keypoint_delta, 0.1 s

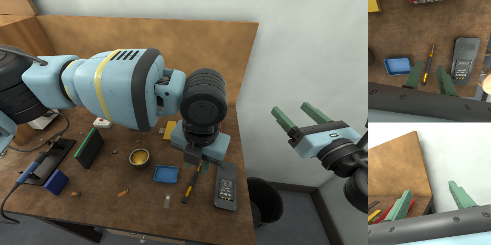R 273 266 310, -21 0 98, 98 0 21, 76. L 31 359 205, 0 100 0, 90 0 -43, 32. Base. Head 8 45. Camera 411, 0 71 71, 100 0 0

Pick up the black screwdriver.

R500500500 L500524499500499500500499500
